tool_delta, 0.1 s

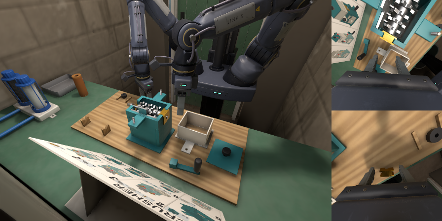R -113 468 671, 0 100 0, -55 0 84, 70. L 42 332 425, -4 100 -8, 8 9 99, 51. Camera 513, -1 63 77, 100 2 0

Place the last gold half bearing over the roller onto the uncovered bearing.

R500499506500500500500 L469508506506504468500
